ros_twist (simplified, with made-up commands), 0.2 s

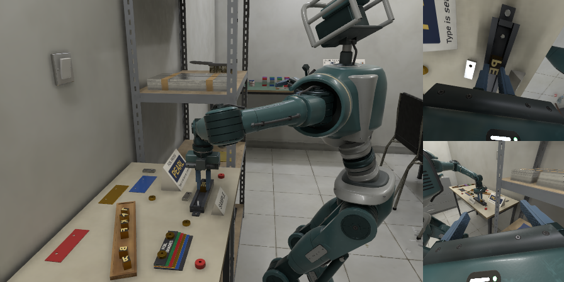R 331 -311 286, 30 95 -7, 93 -28 26, 110. L 384 306 36, 1 0 -100, -91 -41 0, 20. Base. Camera -199 1143 534, 52 -79 -31, -84 -55 -1

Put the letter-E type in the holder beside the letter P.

right_twist: {linear: {x: 0.000, y: 0.000, z: 0.000}, angular: {x: 0.00, y: 0.00, z: 0.00}}
right_gripper: {position: 0.110}
left_twist: {linear: {x: -0.001, y: 0.002, z: -0.002}, angular: {x: 0.01, y: 0.05, z: -0.01}}
left_gripper: {position: 0.032}
cmd_vel: {linear: {x: 0.000, y: 0.000}, angular: {z: 0.00}}
